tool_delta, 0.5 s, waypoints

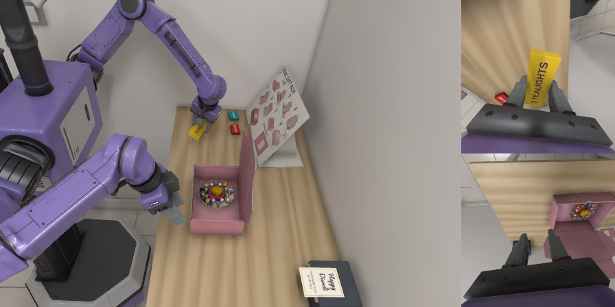R -66 618 456, 44 89 9, -19 0 98, 40. L -37 735 932, -14 96 26, -90 -23 37, 44. Base. Camera 840, 6 68 73, 100 -10 0

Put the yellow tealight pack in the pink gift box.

R500500500500500500500 L644436427518500575497 B500500500
